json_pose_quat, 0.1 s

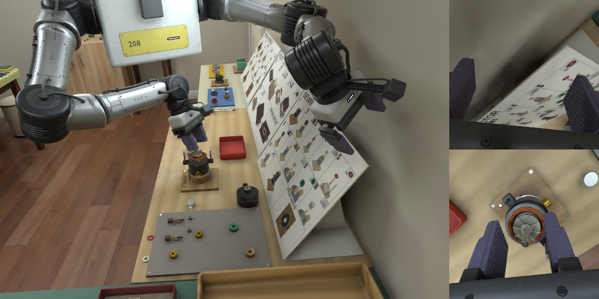R 313 34 950, 28 23 -93, 63 -78 -1, 41. L 701 254 1131, 11 60 -79, 21 -79 -57, 94. Base. Camera 1088 -167 1415, -79 30 -53, 38 92 -5
{"right": {"position": [0.313, 0.034, 0.950], "rotation": [0.064, -0.927, -0.328, -0.172], "gripper": 0.041}, "left": {"position": [0.701, 0.254, 1.131], "rotation": [0.312, -0.942, -0.085, -0.088], "gripper": 0.094}, "base": [0.000, 0.000, 0.000]}

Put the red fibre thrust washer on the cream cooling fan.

{"right": {"position": [0.324, 0.020, 0.983], "rotation": [0.047, -0.952, -0.251, -0.168], "gripper": 0.030}, "left": {"position": [0.702, 0.254, 1.131]}}
